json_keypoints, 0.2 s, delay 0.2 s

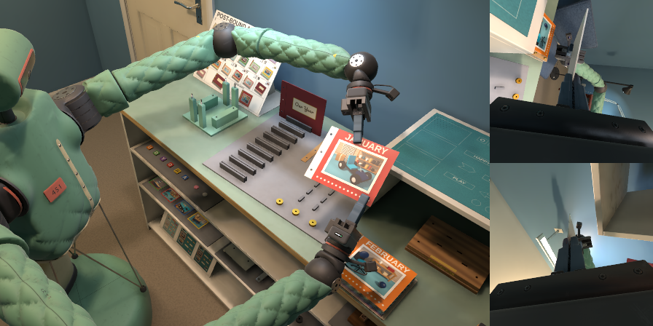R 975 7 1039, 36 74 58, 30 49 -82, 1. L 947 146 1111, 6 -87 -50, -31 -49 82, 1. Base. Camera 822 -704 1758, -14 73 -67, 98 20 1
{"right": {"points": [932.4, -81.8, 969.7, 971.9, 1.4, 1047.4, 978.3, 11.8, 1030.1]}, "left": {"points": [939.7, 249.6, 1170.6, 943.3, 140.6, 1119.7, 949.8, 150.8, 1102.5]}, "base": [0.0, 0.0, 0.000]}

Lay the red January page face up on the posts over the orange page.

{"right": {"points": [931.9, -82.1, 969.7, 971.6, 1.2, 1047.1, 977.7, 11.0, 1030.8]}, "left": {"points": [940.3, 249.6, 1170.4, 939.1, 133.1, 1131.9, 954.7, 158.0, 1090.1]}}
